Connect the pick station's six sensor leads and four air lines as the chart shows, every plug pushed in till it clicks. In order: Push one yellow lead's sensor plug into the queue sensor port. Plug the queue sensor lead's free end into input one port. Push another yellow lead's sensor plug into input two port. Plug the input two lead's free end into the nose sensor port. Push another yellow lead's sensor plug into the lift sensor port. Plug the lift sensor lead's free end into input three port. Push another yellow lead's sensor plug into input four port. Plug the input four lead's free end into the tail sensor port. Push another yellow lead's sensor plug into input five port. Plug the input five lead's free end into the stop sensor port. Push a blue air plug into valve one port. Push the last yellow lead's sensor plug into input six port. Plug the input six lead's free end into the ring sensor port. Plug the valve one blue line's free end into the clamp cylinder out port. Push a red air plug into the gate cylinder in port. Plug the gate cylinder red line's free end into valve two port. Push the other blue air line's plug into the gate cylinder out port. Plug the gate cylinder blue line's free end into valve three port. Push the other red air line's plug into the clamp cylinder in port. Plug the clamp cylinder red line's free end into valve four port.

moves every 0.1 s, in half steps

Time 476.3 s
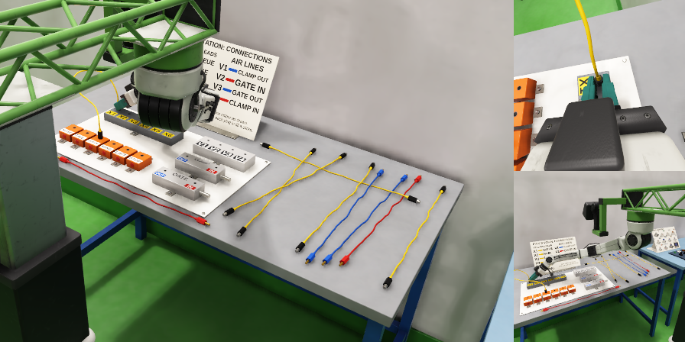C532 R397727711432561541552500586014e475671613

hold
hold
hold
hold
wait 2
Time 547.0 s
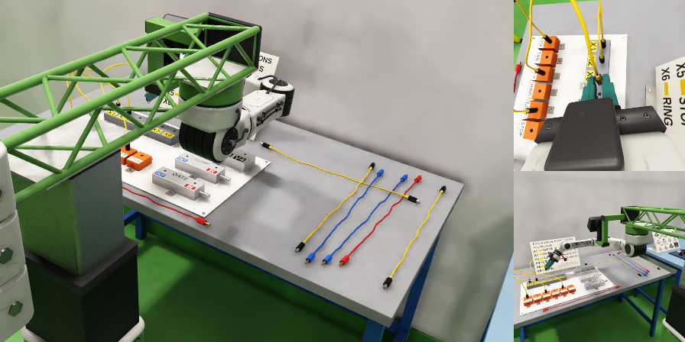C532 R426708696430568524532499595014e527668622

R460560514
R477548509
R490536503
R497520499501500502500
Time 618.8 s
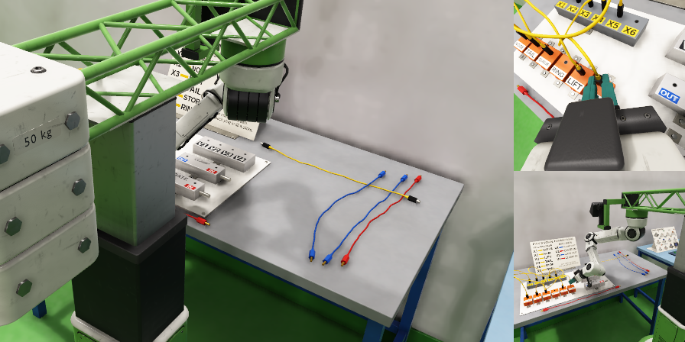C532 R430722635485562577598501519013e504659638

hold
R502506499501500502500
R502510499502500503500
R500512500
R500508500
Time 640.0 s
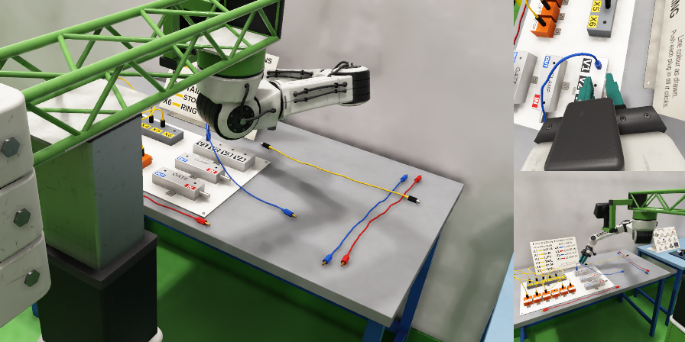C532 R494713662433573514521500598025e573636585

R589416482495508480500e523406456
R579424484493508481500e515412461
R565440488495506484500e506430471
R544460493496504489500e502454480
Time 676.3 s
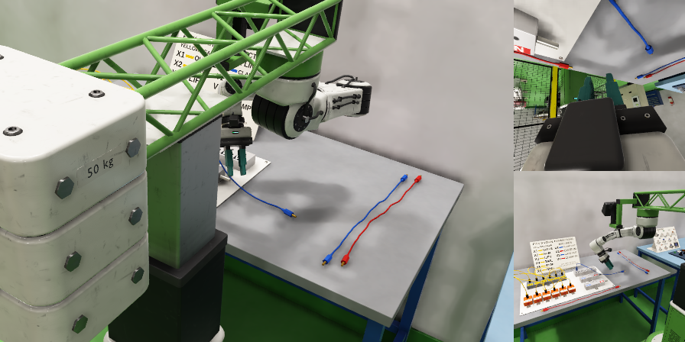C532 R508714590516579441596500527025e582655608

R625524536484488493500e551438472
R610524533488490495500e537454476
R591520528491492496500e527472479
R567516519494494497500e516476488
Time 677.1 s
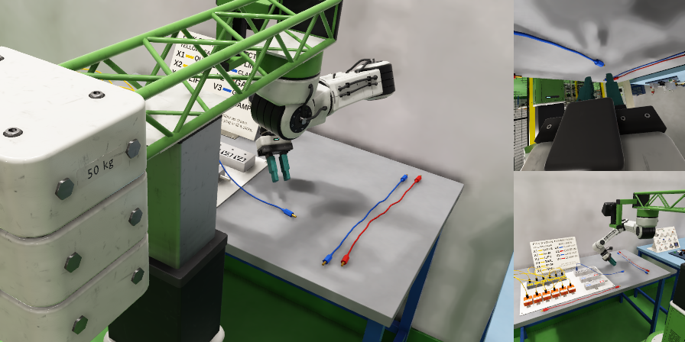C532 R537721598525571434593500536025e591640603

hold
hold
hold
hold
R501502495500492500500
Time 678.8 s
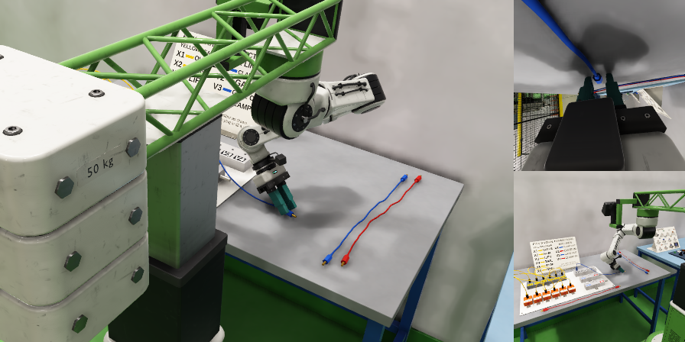C532 R544737582554571454565500576025e587651605

hold
hold
R500500500
R500500500501500502474
hold
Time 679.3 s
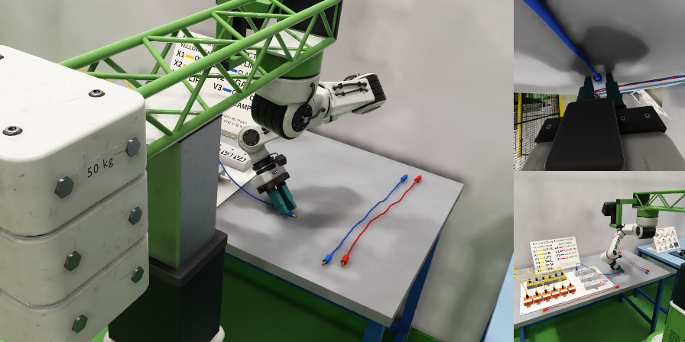C532 R544737582553571455565500576025e587651605

hold
hold
hold
hold
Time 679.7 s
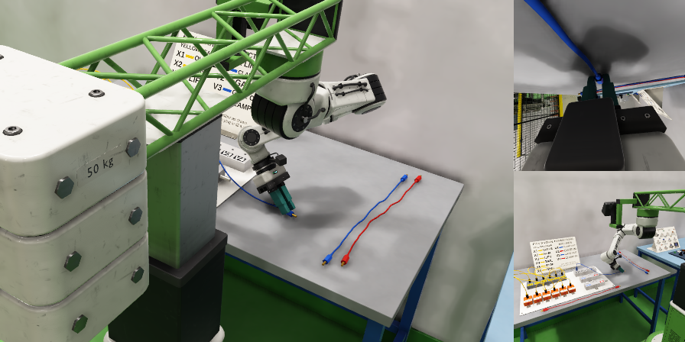C532 R544737582553571455565500576014e587651605

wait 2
R498492501
R498482504
R492472510
R483464519504498502500
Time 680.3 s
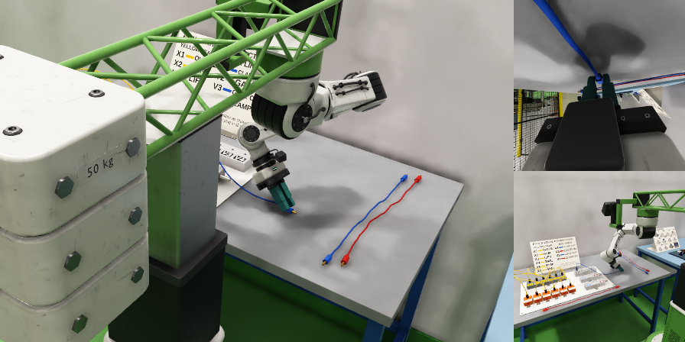C532 R543733583553572455565500576014e587649605

R468462537508498509500
R456466556511498515500e492468514
R440478577517498520500e486480515
R428490591522496526500e481490516
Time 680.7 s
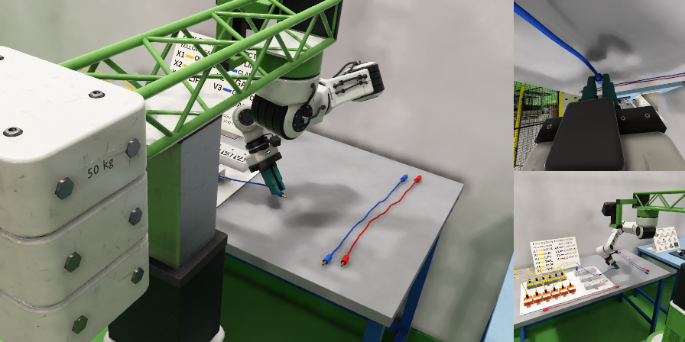C532 R534727594546580462563500577014e585644608

R420490598526496533500
R417484600529494538500
R416474598532494544500
R414462594535494549500e522504482
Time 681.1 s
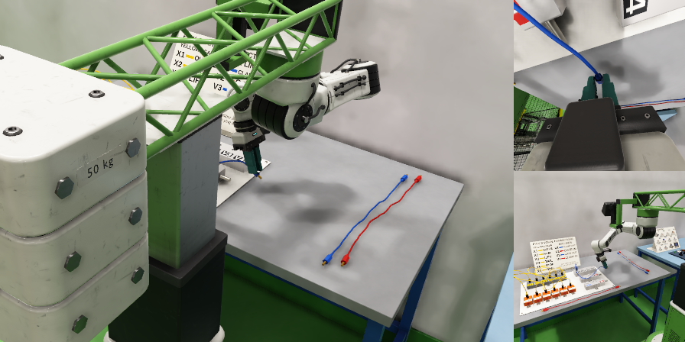C532 R519724612528594478561501580014e584644609

R413454593538496554500e527512475
R410450587538494557500e531526470
R404452574539494558500e527546468
R399458557539494558500
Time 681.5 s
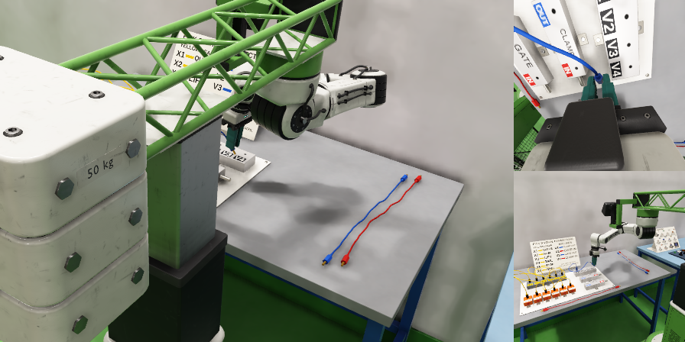C532 R497713633485598508556502583014e589648604

R393468535539496558500
R389480516537496555500
R400498499531496549500
R417518488525496539500
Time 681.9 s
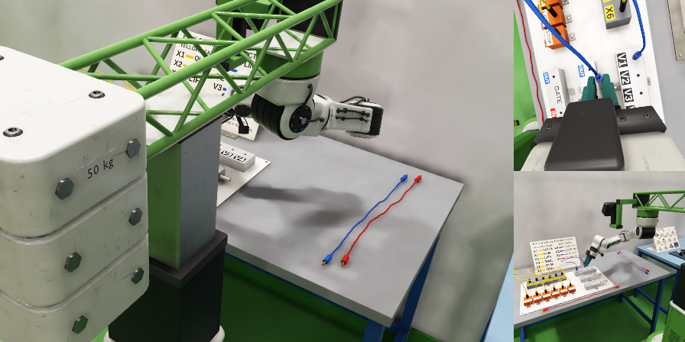C532 R477709638452583528553502585014e587671597

R442532488516498528500
R462540490510500517500
R483538494505500509500
R495532496e497518483
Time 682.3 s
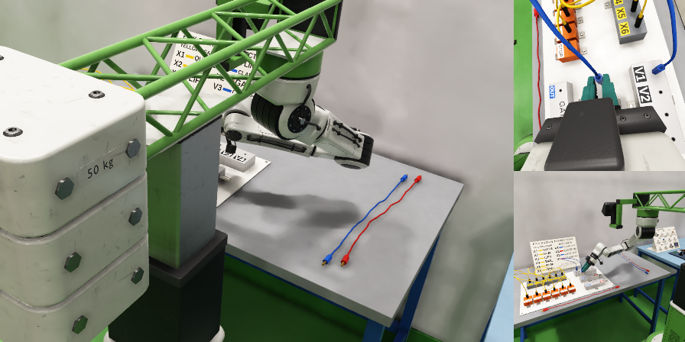C532 R466716636438570536552502586014e583687588

R499520498
R500510500
hold
hold
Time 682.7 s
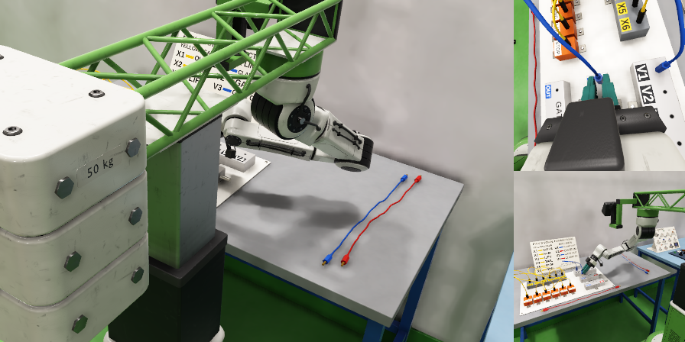C532 R466719636438570536552502586014e583687587

hold
hold
hold
hold
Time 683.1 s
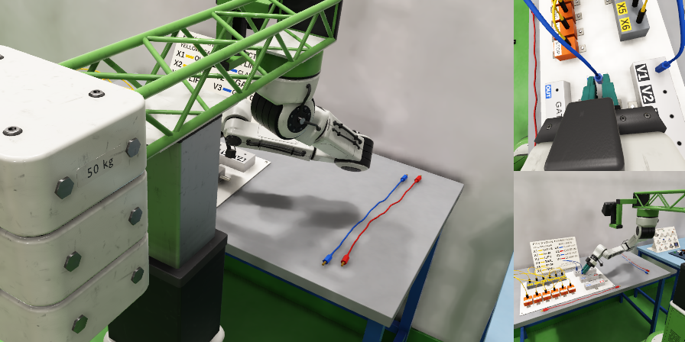C532 R466719636438570536552502586014e583687588

hold
hold
R499506498
R499512498503500501500
R499512498
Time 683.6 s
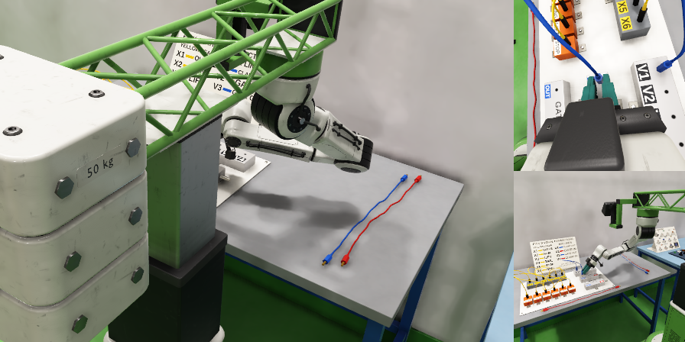C532 R466720636438569536552502586014e583689587

R500510500
R501508502
R500508500
R500508500
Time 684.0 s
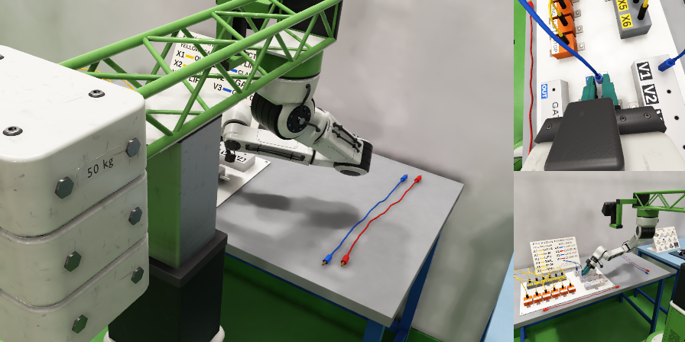C532 R466723636438569537552501586014e583690586

R500508500
hold
hold
hold
R502512499
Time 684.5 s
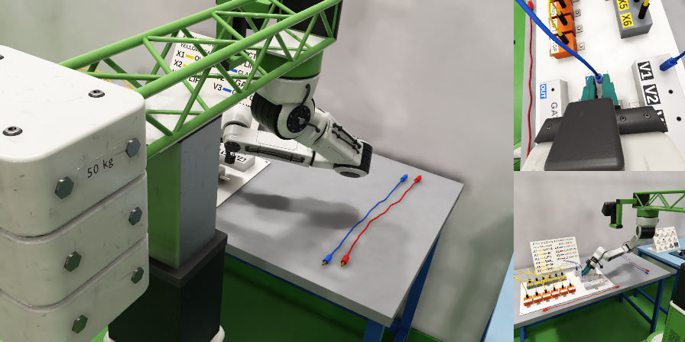C532 R466723636437569537552501586014e582690585

R502522499
R500528500
R500528500
R500526500
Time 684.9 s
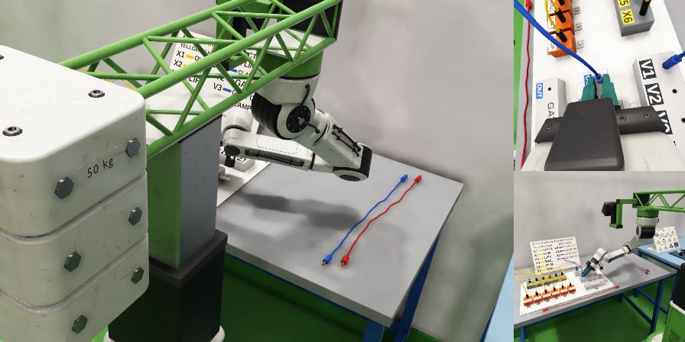C532 R466726636436568537552501586014e582692583

R502518499
R502512499
R502506499
R502502499
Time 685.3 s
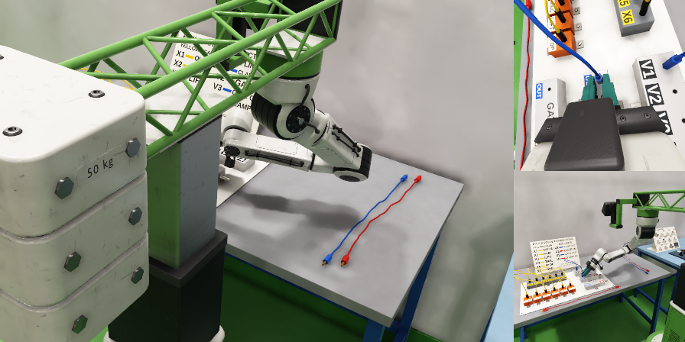C532 R466726636437568537552501586014e582692583

R502498499
hold
hold
R502498499499500498511
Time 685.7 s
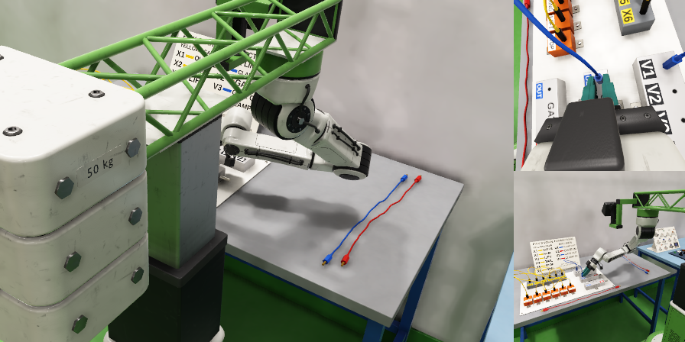C532 R466726636437569537552501586014e582692584

hold
hold
hold
hold
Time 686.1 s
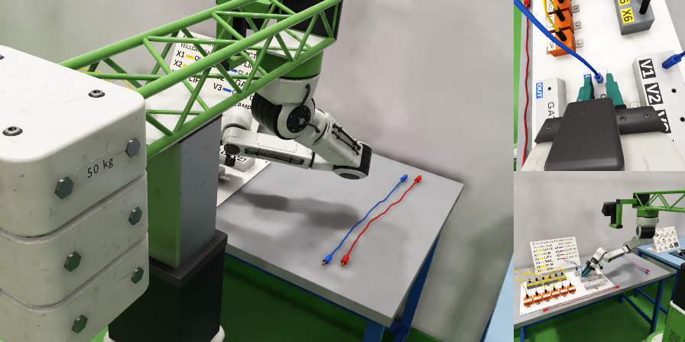C532 R466726636438569537552501586025e582691584

hold
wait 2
R503496498
R509490495
R518480487
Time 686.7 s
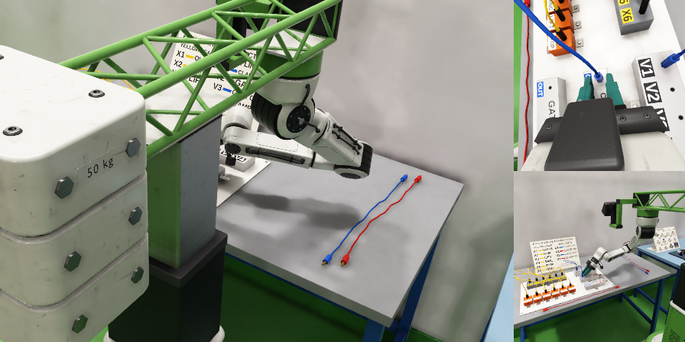C532 R467725635438569536552501586025e583691584

R528468481
R541454476
R548446472
R540456477
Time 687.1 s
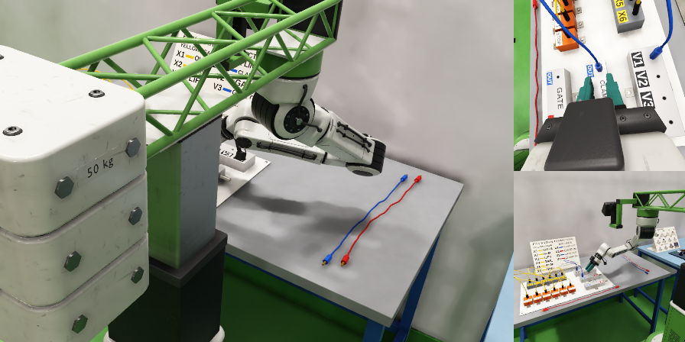C532 R475716630438569537552501586025e591685580

R525472483e530472487
R516480488e521478492
R517480490501500502500e522474494
R517482493e533420525
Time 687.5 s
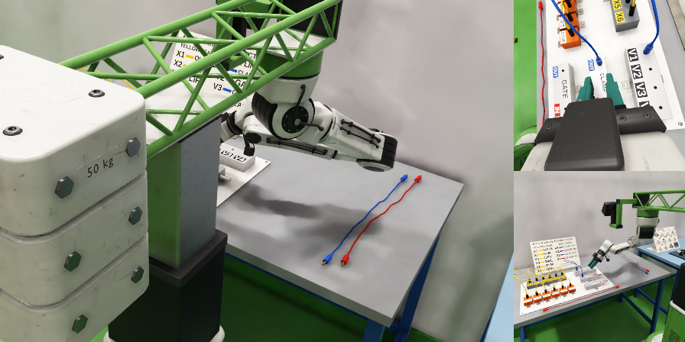C532 R480711627438569537552501586025e596679578

R517482493e538354557
R517480490e525338559
R518478487e509348548
R524472486e498340540
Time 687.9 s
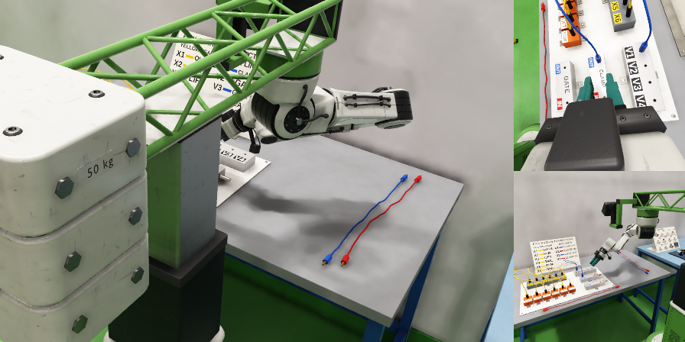C532 R484706625438569537552501585025e602649588

R531466482e488326528
R536462479e486336508
R538460478e484362488
R554450473e493364456
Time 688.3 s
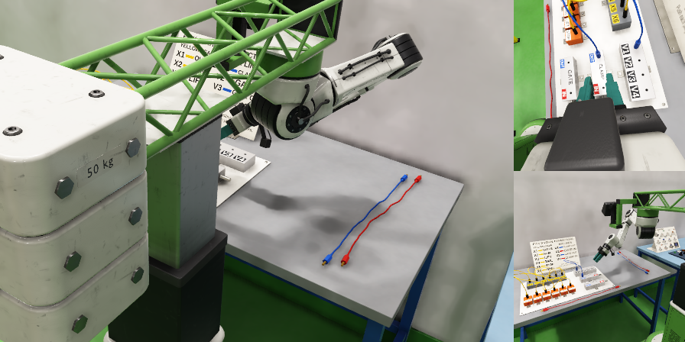C532 R491699621438569537552501586025e599615591

R572438469e511372412
R589436469e538410367
R595442472499498503500e556458338
R600446476
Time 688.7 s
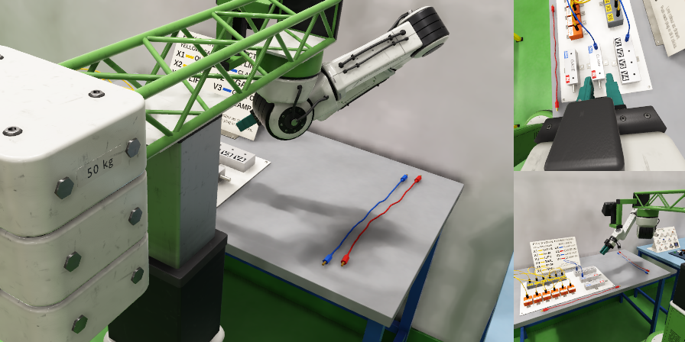C532 R508686615437568537551501586025e606595566

R606452482501500502500e559544308
R591456486e544566330
R575464489e526564369
R553474495e512542414
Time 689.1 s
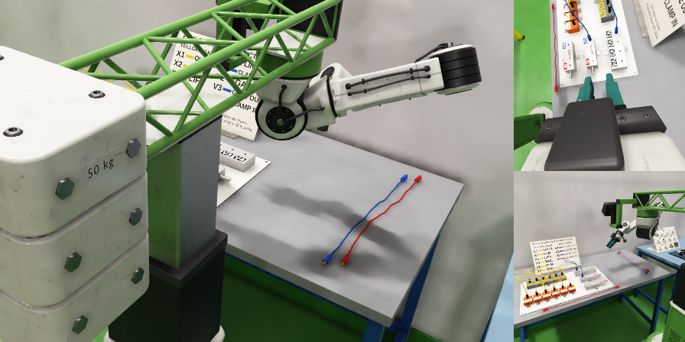C532 R528677611437568536551501586025e614605531

R533482497e504526451
R513490499
hold
hold
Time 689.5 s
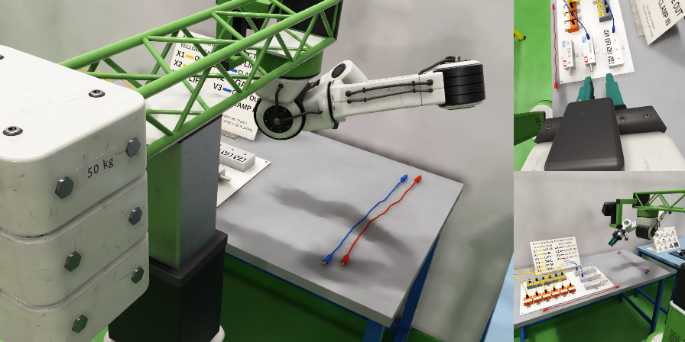C532 R532675610436568537551501586025e615608525

hold
hold
R500496500
R500486500e499488498
R500470500e499472498
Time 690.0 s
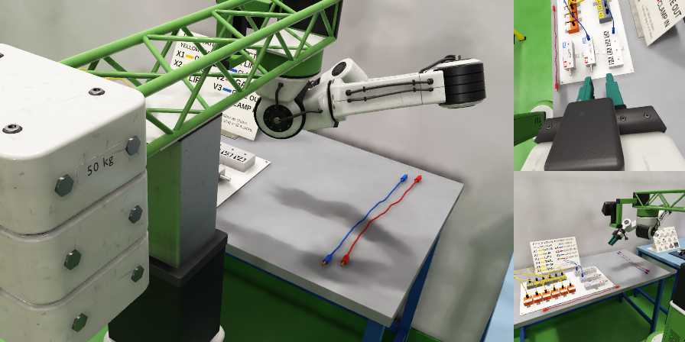C532 R532673611436568537551501586025e615607525

R500456500e498460497
R500454500e498458497
R500460500e499462498
R500466500e502466499
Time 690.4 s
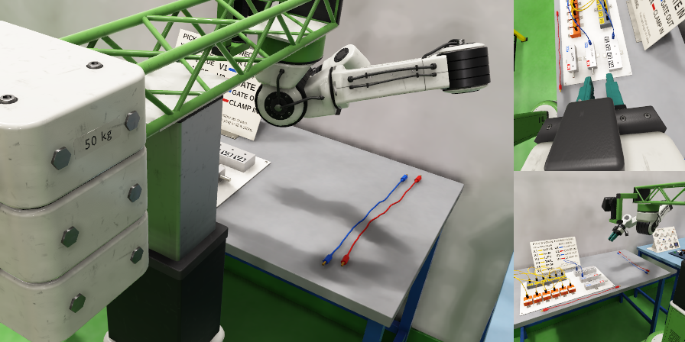C532 R532665611436568537551501586025e614598524

R500466500e502466499
R500464500e502466499
R500464500e500464500
R500468500e501466502
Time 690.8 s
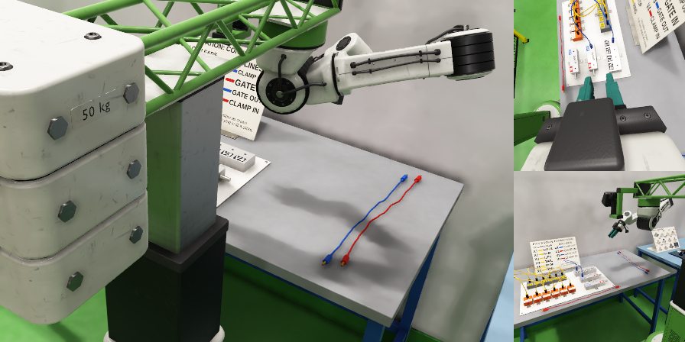C532 R532656611436568537551501586025e614591524

R500482500e503476505
R500494500
hold
hold
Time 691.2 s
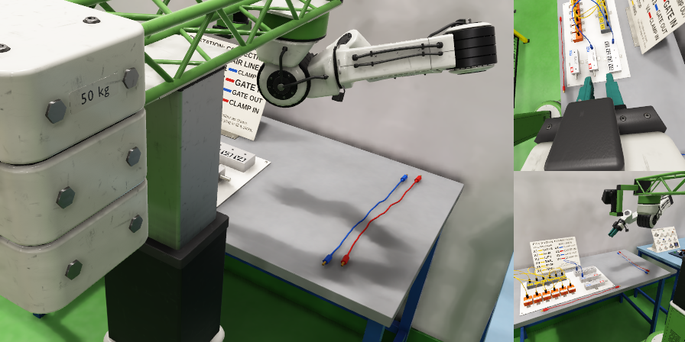C532 R532655611436568537551501586025e615588525

hold
hold
B499501500
B498504500
B496508500
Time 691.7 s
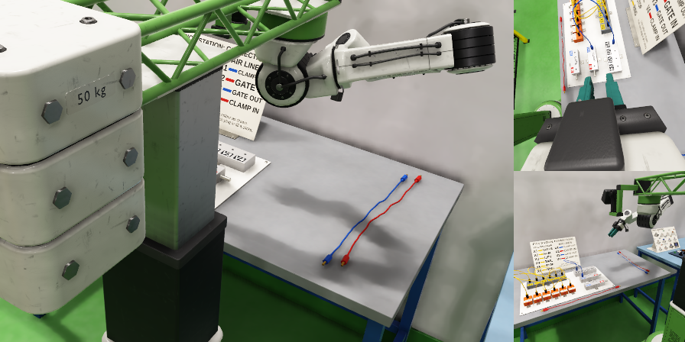C532 R531655611436568537551501586025e614588525

B494511500
B492514500
B490518500
B488522500
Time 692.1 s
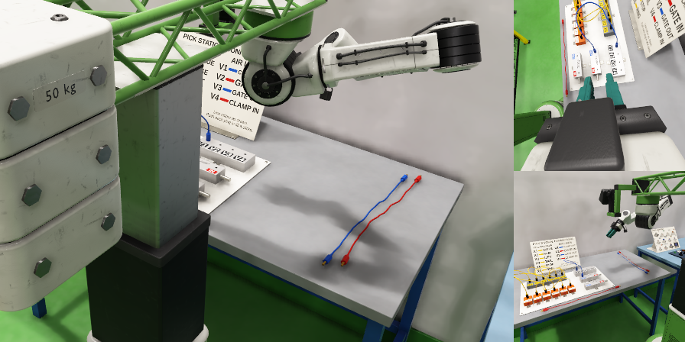C532 R523655611436568537551501586025e607588525

B486525500
B485528500
B483531500
B481533499
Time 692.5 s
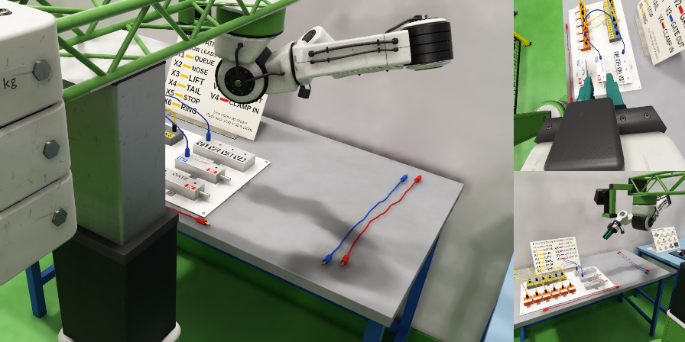C532 R510655611436568537551501586025e593588525

B480536499
B479539500
B478541500
B476543500
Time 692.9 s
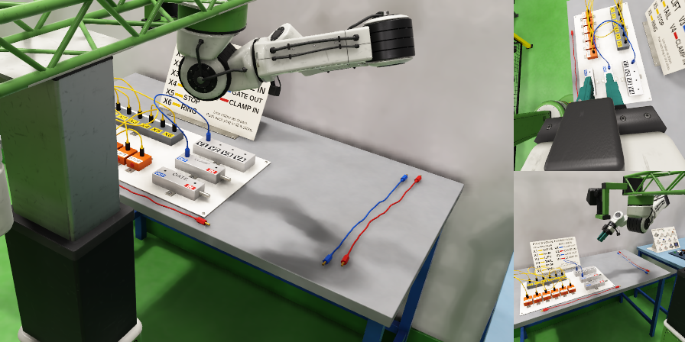C532 R489655612436568537551501586025e574588526

B475544500
B475546500
B474547500
B473548499
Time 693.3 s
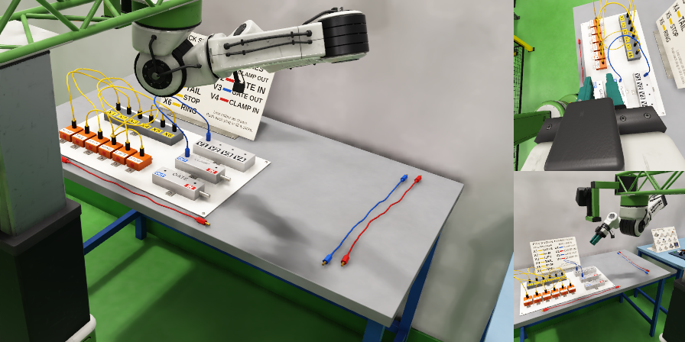C532 R465655612436568537551501586025e551588526

B473549499
B473549500
B473549500
B473549500
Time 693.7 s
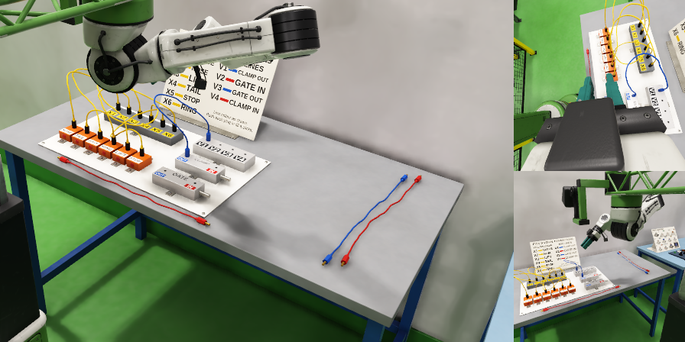C532 R441655613436568537551501586025e526588527

B473548500
B473548500
B474547500
B475546499
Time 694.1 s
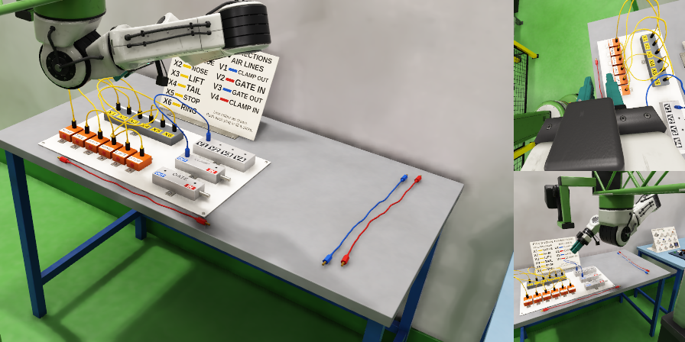C532 R417655614436568537551501586025e502588527

B476544499
B477542500
B478540500
B479538500
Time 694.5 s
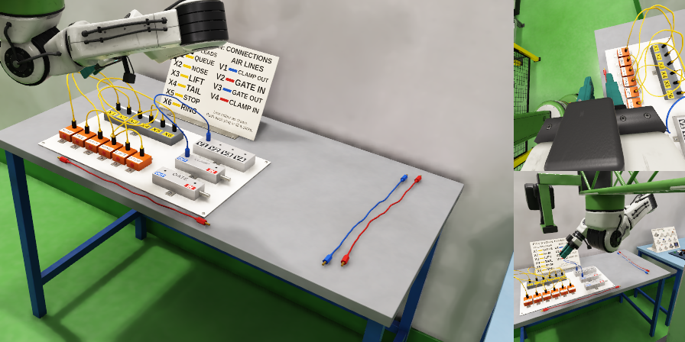C532 R396655614437568537552501586025e481588528

B480536500
B481533500
B483531500
B485528500
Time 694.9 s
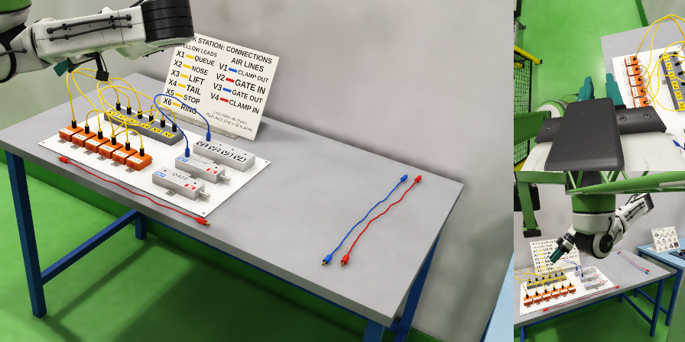C532 R380655615437568537552501586025e463588528

B487524500
B488521500
B490518499
B492514500
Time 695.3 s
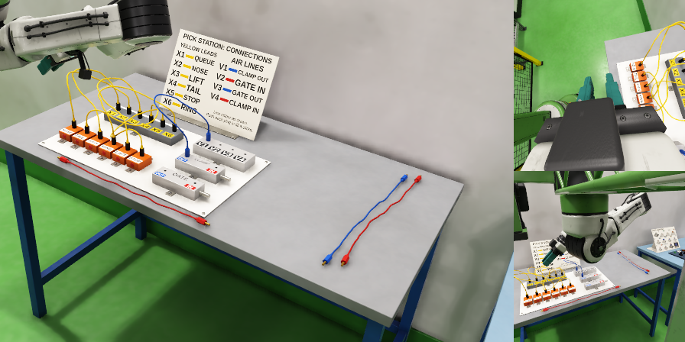C532 R370655615437568537552501586025e453588528

B494510500
B496507500
hold
hold
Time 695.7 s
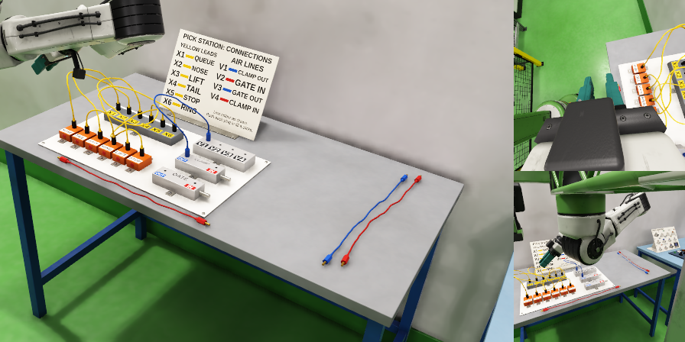C532 R367655615437568537552501586025e449588528

hold
hold
hold
hold
hold
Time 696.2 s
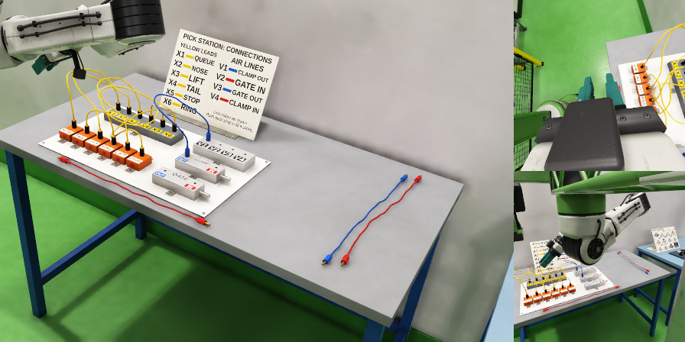C532 R367655615436568537552501586025e449588528

Re505522497
Re511544491
Re511554491
Re511556491
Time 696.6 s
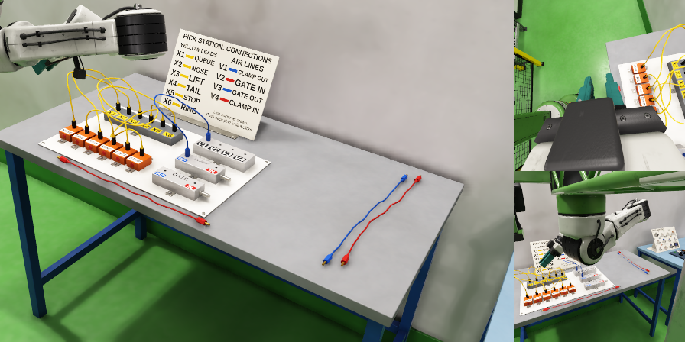C532 R367655615436568537552501586025e451595527

Re509556495
Re507554496
R507498496497500495500e502524496
R518496487493500488500
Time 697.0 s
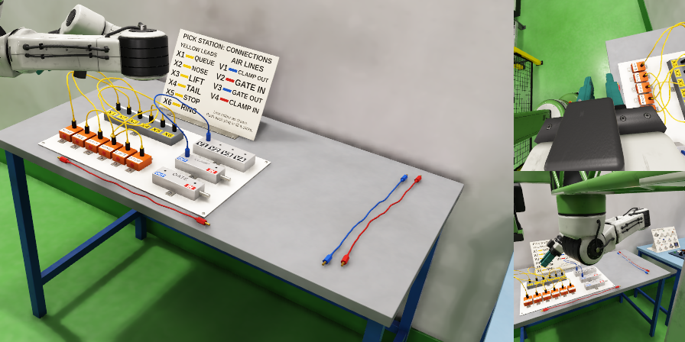C532 R368655614438570536552501586025e452605526

R536494474487500478500
R552494463479500468500
R575500449473500458500e469390483
R591508438468500449500e469410483
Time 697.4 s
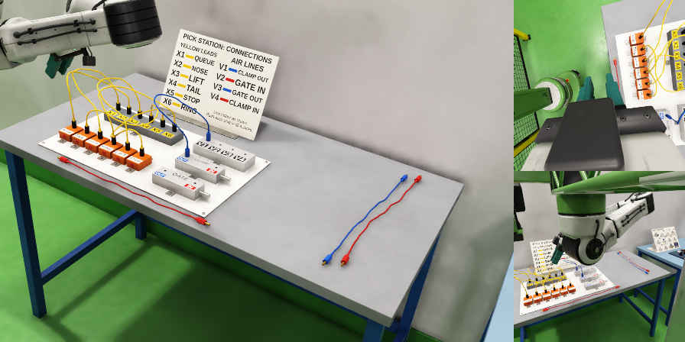C532 R379654607455585526552501585025e448587523

R600520430465500444500e479444492
R603530426464500442500e493478500
R605540427467500443500e506512506
R605548430468498445500e514526513
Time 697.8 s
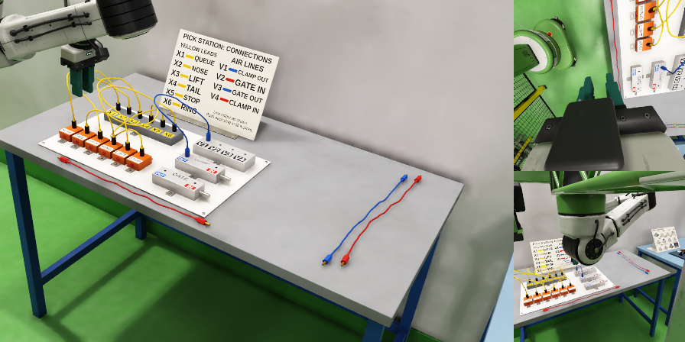C532 R403662590498600501553501585025e445582521

R604556439469498451500e518536519
R601564450472500456500e517532525
R599576463478500462500e517532525
R597586471482500469500e514534529
